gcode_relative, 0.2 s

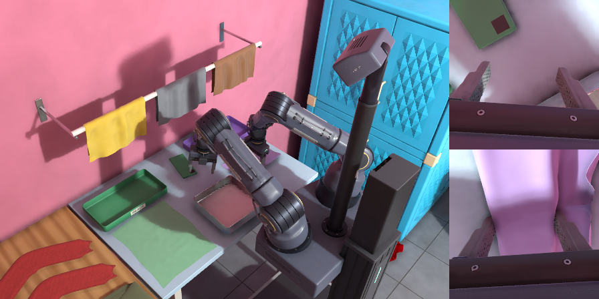R 481 -146 16, 0 1 -100, 100 -4 0, 72. L 562 97 69, 14 0 -99, -70 -70 -10, 82. Base. Camera -486 996 1351, 54 -53 -65, -69 -72 2

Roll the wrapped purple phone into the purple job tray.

T1 G91 G1 X0.2 Y-0.3 Z7.0 A0.0 B0.0 C0.0 S66.5
